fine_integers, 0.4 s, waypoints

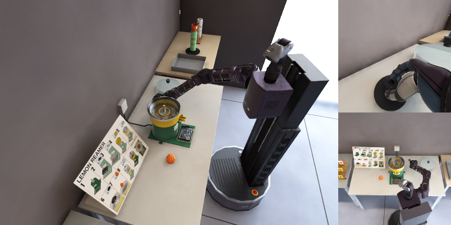R 661 -345 764, 64 8 -77, 13 -99 0, 28, tips 13 17 105, 20 58 106, 5 58 105, -8 34 55, -18 33 50. Base. Camera 600 804 1823, -3 -70 -72, -100 6 -2
66098,-34545,76419,-29080,-1887,-10590,2843,1256,1701,10474,2010,5802,10573,525,5807,10540,-814,3387,5535,-1812,3284,5008,0,0,0

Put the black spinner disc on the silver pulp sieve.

66058,-34596,77389,-29081,-1885,-10589,1173,1357,2901,10174,1907,5092,10453,528,5205,10319,-813,3390,5192,-1754,3285,4663,-1,-3,0
